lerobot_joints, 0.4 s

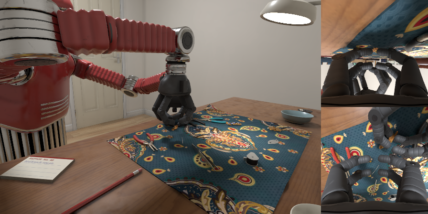R joints 121 40 -98 85 -80 92 -164, 635 -246 40, 0 0 -100, 89 46 0, 14, tips 18 -15 131, 18 15 130, -18 15 131, -18 -15 131. L joints 86 1 -56 63 -90 67 45, 649 -192 18, -3 -80 -60, 100 -4 0, 7, tips 18 12 131, 18 -12 131, -18 -11 131, -18 11 130. Torso joints 185. Camera 594 -757 222, 0 97 -25, 100 1 2
{"right_j1.pos": 120.8, "right_j2.pos": 40.4, "right_j3.pos": -98.4, "right_j4.pos": 84.6, "right_j5.pos": -79.6, "right_j6.pos": 91.6, "right_j7.pos": -164.1, "right_grip.pos": 11, "right_thumb_x.pos": 18.5, "right_thumb_y.pos": -15.2, "right_thumb_z.pos": 130.7, "right_index_x.pos": 18.4, "right_index_y.pos": 15.1, "right_index_z.pos": 130.4, "right_middle_x.pos": -18.4, "right_middle_y.pos": 15.0, "right_middle_z.pos": 130.7, "right_ring_x.pos": -18.4, "right_ring_y.pos": -15.4, "right_ring_z.pos": 130.8, "left_j1.pos": 85.5, "left_j2.pos": 0.9, "left_j3.pos": -56.2, "left_j4.pos": 62.6, "left_j5.pos": -90.0, "left_j6.pos": 67.0, "left_j7.pos": 45.3, "left_grip.pos": 6, "left_thumb_x.pos": 18.5, "left_thumb_y.pos": 11.7, "left_thumb_z.pos": 130.7, "left_index_x.pos": 18.4, "left_index_y.pos": -11.7, "left_index_z.pos": 131.1, "left_middle_x.pos": -18.4, "left_middle_y.pos": -11.0, "left_middle_z.pos": 130.5, "left_ring_x.pos": -18.4, "left_ring_y.pos": 10.8, "left_ring_z.pos": 130.3, "t1.pos": 185.3}

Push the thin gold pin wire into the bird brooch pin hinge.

{"right_j1.pos": 120.8, "right_j2.pos": 40.4, "right_j3.pos": -98.4, "right_j4.pos": 84.6, "right_j5.pos": -79.6, "right_j6.pos": 91.6, "right_j7.pos": -164.1, "right_grip.pos": 11, "right_thumb_x.pos": 18.5, "right_thumb_y.pos": -15.0, "right_thumb_z.pos": 130.6, "right_index_x.pos": 18.4, "right_index_y.pos": 15.4, "right_index_z.pos": 130.5, "right_middle_x.pos": -18.4, "right_middle_y.pos": 14.6, "right_middle_z.pos": 130.8, "right_ring_x.pos": -18.4, "right_ring_y.pos": -15.7, "right_ring_z.pos": 130.9, "left_j1.pos": 85.5, "left_j2.pos": 0.9, "left_j3.pos": -56.2, "left_j4.pos": 62.6, "left_j5.pos": -90.0, "left_j6.pos": 67.0, "left_j7.pos": 45.3, "left_grip.pos": 7, "left_thumb_x.pos": 18.5, "left_thumb_y.pos": 13.7, "left_thumb_z.pos": 130.5, "left_index_x.pos": 18.4, "left_index_y.pos": -11.2, "left_index_z.pos": 130.5, "left_middle_x.pos": -18.4, "left_middle_y.pos": -1.7, "left_middle_z.pos": 130.9, "left_ring_x.pos": -18.4, "left_ring_y.pos": 2.0, "left_ring_z.pos": 130.6, "t1.pos": 185.3}
